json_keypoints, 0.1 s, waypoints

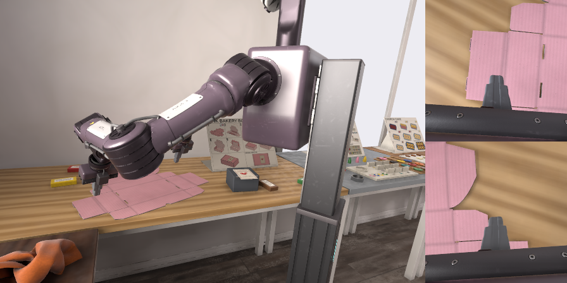R 599 -124 870, 41 -10 -91, -23 -97 0, 0. L 559 330 870, 41 -10 -91, -23 -97 0, 0. Base. Camera -202 769 1261, 53 -81 -23, -83 -56 6
{"right": {"points": [549.7, -111.9, 979.2, 601.1, -114.0, 870.3, 596.5, -133.4, 870.3]}, "left": {"points": [509.7, 342.0, 979.0, 556.5, 320.4, 870.2, 561.1, 339.8, 870.1]}, "base": [0.0, 0.0, 0.000]}

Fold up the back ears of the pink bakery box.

{"right": {"points": [549.2, -111.8, 981.9, 601.2, -113.7, 873.3, 596.5, -133.5, 873.3]}, "left": {"points": [617.8, 314.1, 988.6, 665.1, 292.7, 879.9, 669.6, 312.2, 879.9]}, "base": [0.3, -0.3, 0.000]}
